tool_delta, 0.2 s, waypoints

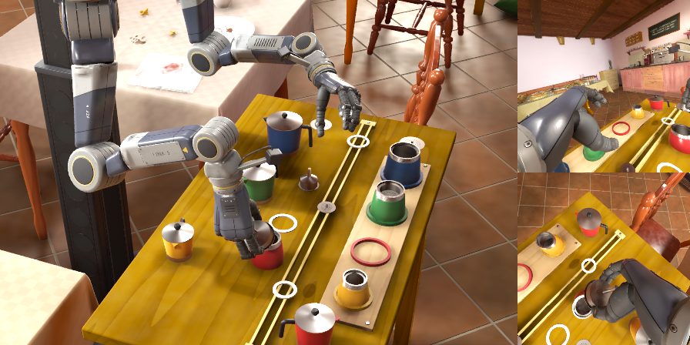R -3 1041 1231, 31 82 48, -5 51 -86, 50, tips 15 12 124, 24 77 125, 7 77 125, -10 42 56, -22 41 51. L 167 957 1491, -5 69 -72, -61 55 57, 74, tips 15 -2 125, 24 -91 126, 7 -91 126, -10 -40 66, -21 -39 60. Base. Camera 1159, 0 59 81, 100 0 0

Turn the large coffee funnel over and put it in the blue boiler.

R505453502523508491485t501515498i499492499m500492498r500500500l500500500 L533520477516520508501t500500500i500500500m500501500r500500500l500500500 B500500500
